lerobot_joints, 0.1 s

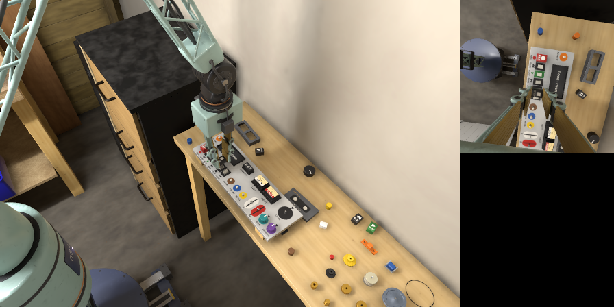R joints 2 34 122 -1 23 87, 664 -29 90, 0 -1 -100, 100 3 0, 29. Torso joints 164. Base. Camera 331 -625 947, 33 54 -78, 84 -55 -2
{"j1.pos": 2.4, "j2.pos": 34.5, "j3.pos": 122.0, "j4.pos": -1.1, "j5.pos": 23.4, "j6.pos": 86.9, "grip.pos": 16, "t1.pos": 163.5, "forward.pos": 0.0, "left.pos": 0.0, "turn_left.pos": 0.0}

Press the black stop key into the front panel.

{"j1.pos": 2.5, "j2.pos": 34.5, "j3.pos": 122.1, "j4.pos": -0.7, "j5.pos": 23.3, "j6.pos": 86.6, "grip.pos": 11, "t1.pos": 163.6, "forward.pos": 0.1, "left.pos": 0.1, "turn_left.pos": 0.0}
